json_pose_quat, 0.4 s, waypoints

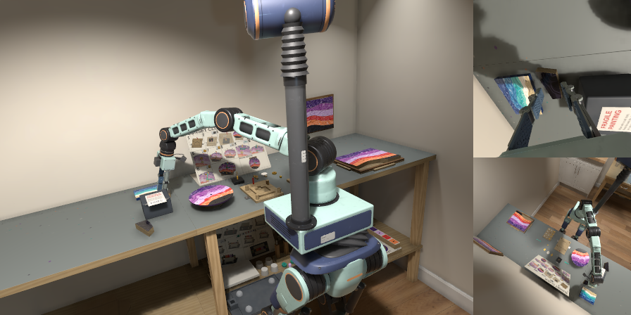R 671 420 51, 15 27 -95, -98 -11 -19, 45. Base. Camera -758 579 648, 88 -35 -33, -40 -91 -11
{"arm": {"position": [0.671, 0.420, 0.051], "rotation": [0.153, -0.745, 0.649, 0.030], "gripper": 0.045}, "base": [0.000, 0.000, 0.000]}

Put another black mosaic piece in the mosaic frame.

{"arm": {"position": [0.671, 0.420, 0.040]}}
